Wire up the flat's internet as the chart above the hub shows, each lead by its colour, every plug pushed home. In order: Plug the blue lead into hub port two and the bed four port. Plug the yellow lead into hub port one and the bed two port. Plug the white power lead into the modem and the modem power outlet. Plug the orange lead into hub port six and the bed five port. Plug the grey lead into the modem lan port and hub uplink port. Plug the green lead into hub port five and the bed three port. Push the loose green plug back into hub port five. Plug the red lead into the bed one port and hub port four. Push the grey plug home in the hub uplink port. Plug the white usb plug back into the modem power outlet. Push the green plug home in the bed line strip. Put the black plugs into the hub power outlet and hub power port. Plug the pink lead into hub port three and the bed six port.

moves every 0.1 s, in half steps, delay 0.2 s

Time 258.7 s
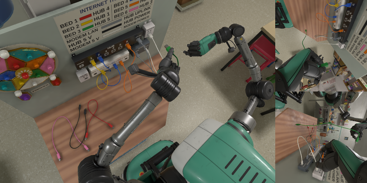C566 R579680390434562542449503414017t515524625i515569625m507543574r490540566l478539560e668689341 L540633348537500593500400500001t516464625i516442626m507455562r490457556l478458551e481647246

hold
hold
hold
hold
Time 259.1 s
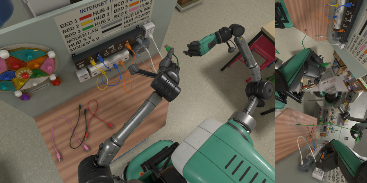C566 R579680390434562542449503414017t515524625i515569625m507543574r490540566l478539560e668689341 L540633348537500593500400500001t516464625i516442626m507455562r490457556l478458551e481647246

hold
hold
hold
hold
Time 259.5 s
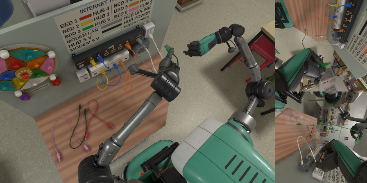C566 R579680390434562542449503414017t515524625i515569625m507543574r490540566l478539560e668689341 L540633348537500593500400500001t516464625i516442626m507455562r490457556l478458551e481647246

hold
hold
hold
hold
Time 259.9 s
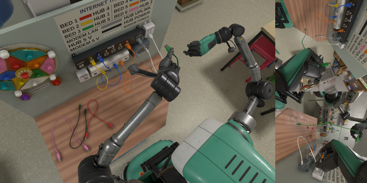C566 R579680390434562542449503414017t515524625i515569625m507543574r490540566l478539560e668689341 L540633348537500593500400500001t516464625i516442626m507455562r490457556l478458551e481647246

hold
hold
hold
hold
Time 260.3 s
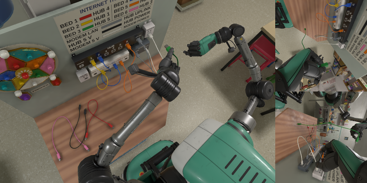C566 R579680390434562542449503414017t515524625i515569625m507543574r490540566l478539560e668689341 L540633348537500593500400500001t516464625i516442626m507455562r490457556l478458551e481647246

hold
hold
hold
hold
